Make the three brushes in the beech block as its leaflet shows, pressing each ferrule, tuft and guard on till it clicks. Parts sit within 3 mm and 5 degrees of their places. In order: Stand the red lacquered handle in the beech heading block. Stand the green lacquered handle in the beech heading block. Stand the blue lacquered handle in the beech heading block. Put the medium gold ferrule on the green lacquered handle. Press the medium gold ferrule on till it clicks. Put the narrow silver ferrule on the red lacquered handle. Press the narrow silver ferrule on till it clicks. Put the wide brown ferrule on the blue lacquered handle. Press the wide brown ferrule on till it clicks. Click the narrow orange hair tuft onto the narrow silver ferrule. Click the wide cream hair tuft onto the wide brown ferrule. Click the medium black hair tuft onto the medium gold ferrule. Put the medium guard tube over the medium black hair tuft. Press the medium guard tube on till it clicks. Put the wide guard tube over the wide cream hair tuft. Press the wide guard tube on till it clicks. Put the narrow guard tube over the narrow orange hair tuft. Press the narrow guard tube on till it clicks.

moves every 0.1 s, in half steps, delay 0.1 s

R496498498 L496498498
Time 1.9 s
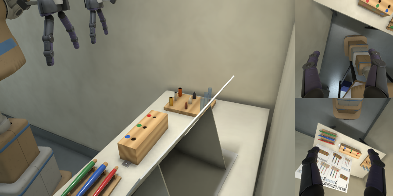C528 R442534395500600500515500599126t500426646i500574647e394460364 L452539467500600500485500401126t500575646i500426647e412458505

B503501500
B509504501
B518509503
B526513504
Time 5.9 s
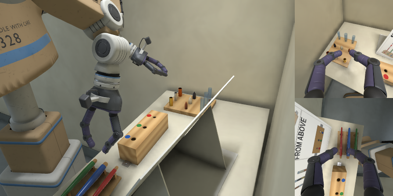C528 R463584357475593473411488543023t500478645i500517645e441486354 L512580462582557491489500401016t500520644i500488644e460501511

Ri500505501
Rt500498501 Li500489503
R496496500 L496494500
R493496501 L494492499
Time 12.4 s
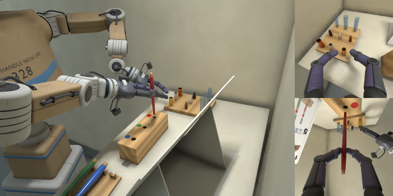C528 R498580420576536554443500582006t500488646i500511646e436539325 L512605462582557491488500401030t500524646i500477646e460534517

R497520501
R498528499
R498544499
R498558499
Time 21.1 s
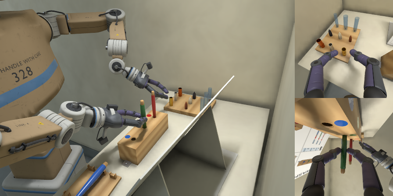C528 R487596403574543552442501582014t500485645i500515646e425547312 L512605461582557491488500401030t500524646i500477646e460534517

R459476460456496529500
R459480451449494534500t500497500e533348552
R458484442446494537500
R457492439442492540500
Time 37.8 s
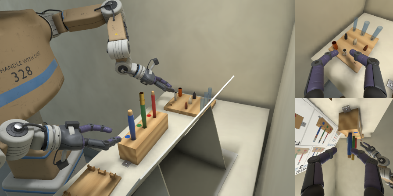C528 R468590374575541553442500582035t500474646i500526647e390541290 L519604471580558516519500402029t500523646i500478647e462524498

hold
L497498501
hold
hold
L508514501t500496500i500505500
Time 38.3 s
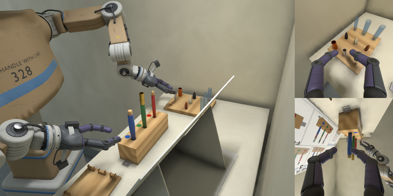C528 R468590374575541553442500582035t500474646i500526647e390541290 L519605471580557516519500402029t500523646i500478647e462526498

L519530502498500499500
L519530502t500496500i500505500e499532506
L512520503t500496500i500506500e501526512
L505508504t500496500i500505500e500514509
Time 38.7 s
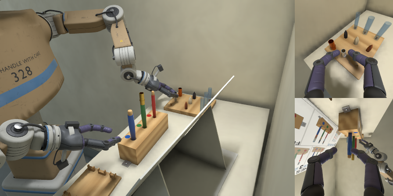C528 R468590374575541553442500582035t500474646i500526647e390541290 L523611471580557516519500402018t500518646i500484647e462531499

L499500502t500496500i500506500
Lt500496500i500506500
L497492501t500496500i500506499
L497476501t500498499i500505498
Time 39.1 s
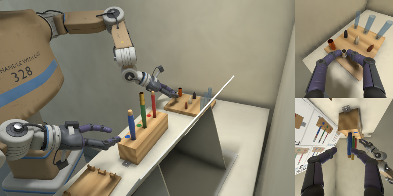C528 R468590374575541553442500582035t500474646i500526647e390541290 L523611471581557515519500402010t500514646i500488648e462531499

L497458501t500493497i500512494
L493448492500504500500t500488495i500518491
L485448480499508502500t500487494i500518491
L471444456501518503500t500487494
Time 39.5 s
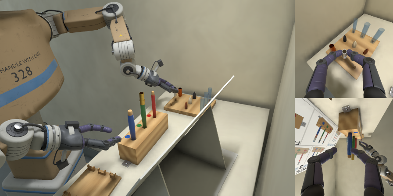C528 R468590374575541553442500582035t500474646i500526647e390541290 L523604470581557514517500401007t500514646i500490646e462527500

L460440434500530504500t500491497i500512495
L452436417500536504500t500491497i500515494
L450432412501538503500t500489496i500517493
L448428406499542502500t500487494i500518491
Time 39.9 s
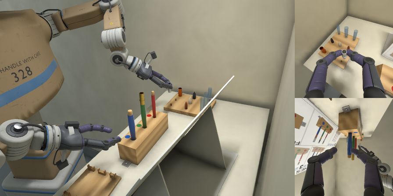C528 R468590374575541553442500582035t500474646i500526647e390541290 L514590452580560494493500400007t500513646i500490646e460515499

L448426406499542502500
L446426405498542499500
L449430409499540497500t500488495
L452436417499536497500
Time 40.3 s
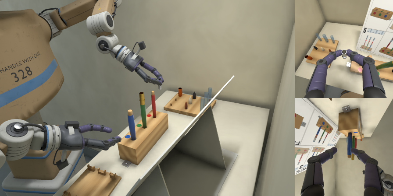C528 R468590374575541553442500582035t500474646i500526647e390541290 L503575432575559471464500407006t500513645i500490646e458506498

L462450434497528497500e489474495
L475476458497520497500t500490496i500516493
L489500482498514499500t500491496i500514494
L495508498t500495498i500508497
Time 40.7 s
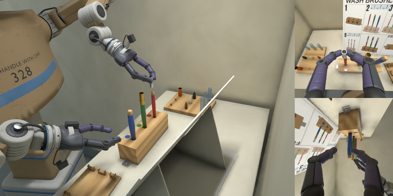C528 R468590374575541553442500582035t500474646i500526647e390542290 L498569421571557460451501413007t500513646i500490646e456502497

hold
hold
L497498501
L499500502
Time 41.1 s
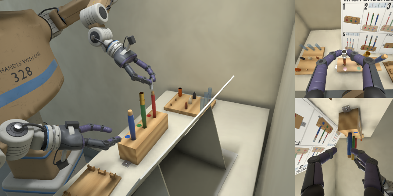C528 R468590374575541553442500582035t500474646i500526647e390542290 L498570421570558458449500414008t500514646i500489647e457503498

L501504503
L504508502502500501500
L502514501
L499518502
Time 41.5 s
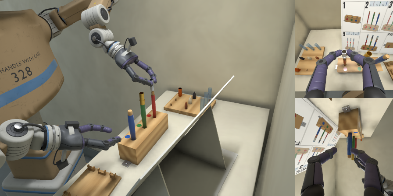C528 R468590374575541553442500582035t500474646i500526647e390542290 L499572421570558459449500414008t500514646i500489647e457504498

L497518501
L497516501
hold
L498502504
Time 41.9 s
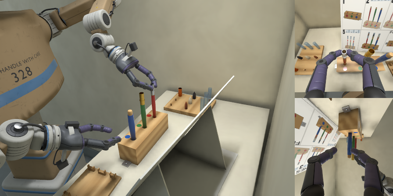C528 R468590374575541553442500582035t500474646i500526647e390542290 L498576421570558459449501414008t500514646i500489647e458507497

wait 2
Lt500496499i500506498
L497494501t500499499i500502499
L497484503t500501500i500499500
L495474502t500503500i500497500
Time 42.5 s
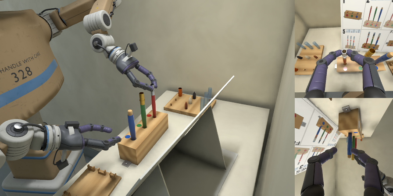C528 R468590374575541553442500582035t500474646i500526647e390542290 L499576421570558459449501414009t500514646i500489647e458507497

L495472502t500503500i500497500
L496474500
L497482501t500499500i500497500
Lt500499500
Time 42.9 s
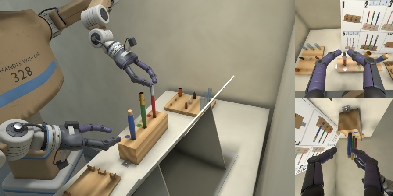C528 R468590374575541553442500582035t500474646i500526647e390542290 L498571421570558459449501414015t500517646i500486647e457504498

L498496504
Lt500501500
hold
hold
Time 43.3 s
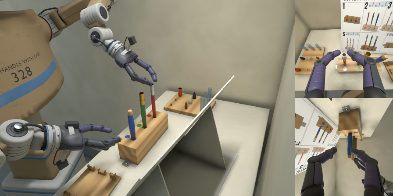C528 R468590374575541553442500582035t500474646i500526647e390542290 L498570421570558459449501414017t500517646i500484647e457504498

Lt500496500i500506500
hold
Lt500495500i500506499
Lt500495500i500506499
Lt500496500i500505500
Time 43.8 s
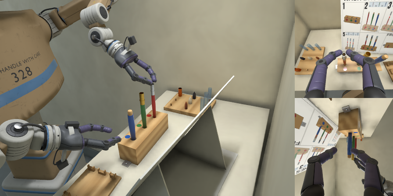C528 R468590374575541553442500582035t500474646i500526647e390542290 L498570421570558459449501414007t500513646i500489647e457504498

Lt500496500i500504500
L497498501t500496500i500504500
L497508501t500499500i500501500
L497520503t500496498i500508497
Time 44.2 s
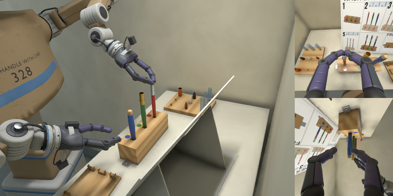C528 R468590374575541553442500582035t500474646i500526647e390542290 L498571421570558459449501414000t500508646i500493647e457504498

L498526504t500490495i500516492
L496530505t500484492i500523488
L496530505t500484492i500522488
hold
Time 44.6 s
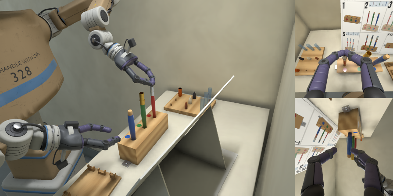C528 R468590374575541553442500582035t500474646i500526647e390542290 L498572421571556458449500414000t500507645i500497645e458506497

L498528504
hold
L496524505
L496508505t500492495i500511494
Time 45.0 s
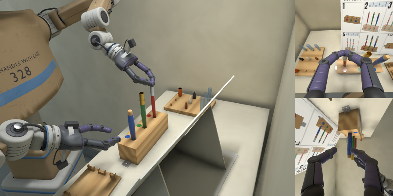C528 R468590374575541553442500582035t500474646i500526647e390542290 L498572420571556458449500414000t500507645i500497644e458506498

L498490505t500507499i500493500
L499476506503500503500t500517501i500480502
L501466512502498501500t500516501i500479502
L506480529500490500500
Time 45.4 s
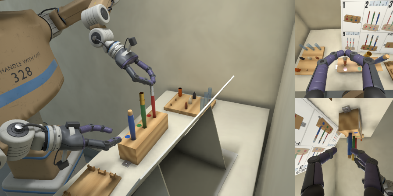C528 R468590374575541553442500582035t500474646i500526647e390542290 L499571421570559459449501414008t500515645i500490645e457504498

L517502554501482503500t500504500
L532526580501472503500
L542538600501464503500e505514522
L545546608501462503500e507520523
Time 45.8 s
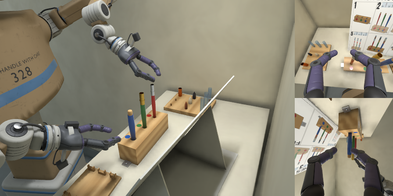C528 R468590374575541553442500582035t500474646i500526647e390542290 L502571431573560468459500409034t500525646i500475646e457503502

L545550608500462500500
L545558608501462498500
L543564605501464498500
L543570603501464498500
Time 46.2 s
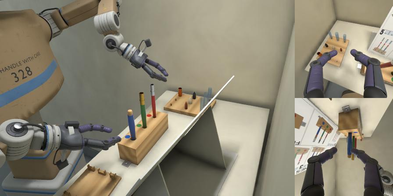C528 R468590374575541553442500582035t500474646i500526647e390541290 L512582454579560488485500401034t500526646i500475646e458509507

L541570598500466496500
L535566588500470496500
L530560575500474496500
L526550549500482496500
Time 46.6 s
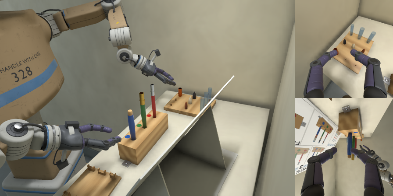C528 R468590374575541553442500582035t500474646i500526647e390541290 L522598477580559510512500401034t500526646i500475646e461523512

L522540525499488497500
L511522509
hold
L497496501501500498500
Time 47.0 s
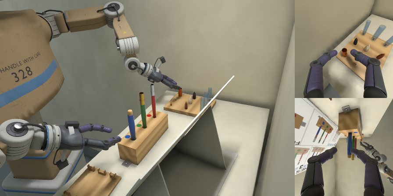C528 R468590374575541553442500582035t500474646i500526647e390541290 L526606482580558516519500402034t500526646i500475646e461527512

hold
L497498501
hold
hold
L508514501t500495500i500504500
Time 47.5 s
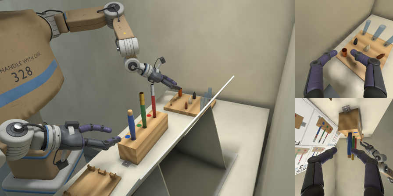C528 R468590374575541553442500582035t500474646i500526647e390541290 L526606482581557516519500402034t500526646i500475646e461527511

L519528502e503530503
L518530504t500495500i500504500
L513522506t500495500i500504500
Lt500496500i500504500
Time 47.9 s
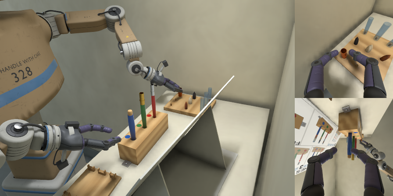C528 R468590374575541553442500582035t500474646i500526647e390542290 L529611482580557516520500402025t500520646i500479646e461532511

Lt500495500i500504500
Lt500496500i500504500
L497494501t500495500i500504500
L497476501t500499500i500501500
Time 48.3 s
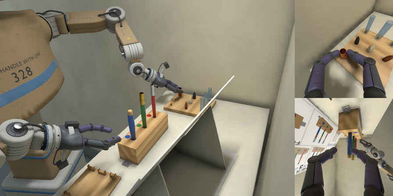C528 R468590374575541553442500582035t500474646i500526647e390542290 L530612482581557516519500402016t500515646i500483646e461532511

L494458499499502502500t500496498i500507497
L482446492499506502500t500491496i500515494
L463444479500512504500t500488494i500519492
L441444460499520506500
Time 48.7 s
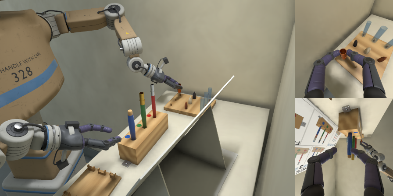C528 R468590374575541553442500582035t500474646i500526647e390542290 L528604481580558513516500401012t500513646i500485646e461526514

L423446443501528507500t500488495
L411444429501534507500
L409444419501536507500e493442477
L416446414501536507500e493442468
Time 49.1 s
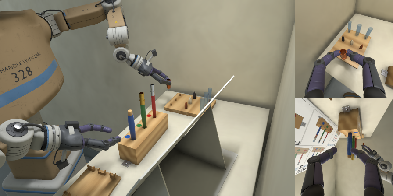C528 R468590374575541553442500582035t500474646i500526647e390542290 L512592467579562496495500400011t500513645i500485646e459516513

L419448408502538505500e493450468
L424450402500540504500e493460468
L432454399499540502500e493468468
L437456392497540501500e493476466
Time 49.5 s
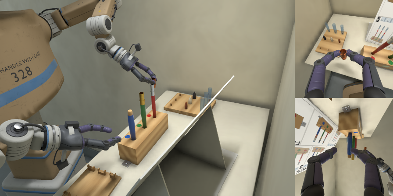C528 R468590374575541553442500582035t500474646i500526647e390542290 L497582448573564476469500405011t500513645i500485646e458506506

L441456388497542501500e497488468
L451460386498540499500e503504473
L457462382496540498500
L465468379495540498500
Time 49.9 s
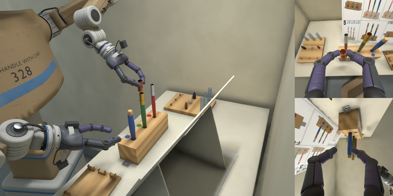C528 R468590374575541553442500582035t500474646i500526647e390541290 L487575426565564458446500416011t500513645i500485646e457504500

L470470381494538495500
L480474390494534495500
L486480406494528495500
L493498438494522495500
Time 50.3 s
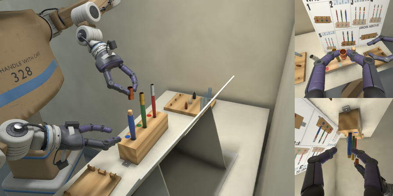C528 R468590374575541553442500582035t500474646i500526647e390542290 L481569401553561441426500433011t500513645i500485646e458508492

L495510467494518495500
L500512491
L500504500498504499500
hold
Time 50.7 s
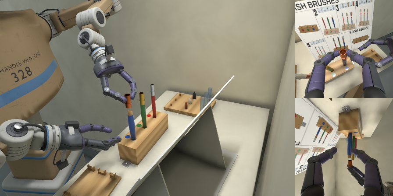C528 R468590374575541553442500582035t500474646i500526647e390542290 L480570392548558434419500442011t500513645i500485646e459512490

hold
L500502500501500498500
L501506498
L499512497503500499500
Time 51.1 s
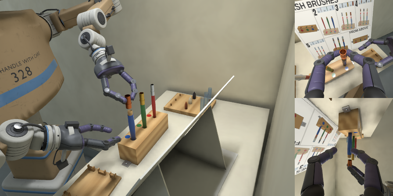C528 R468590374575541553442500582035t500474646i500526647e390542290 L480571391547558433418501443011t500513645i500485646e459513490

L497516501
L497520501501500498500
L497520503
L497512503
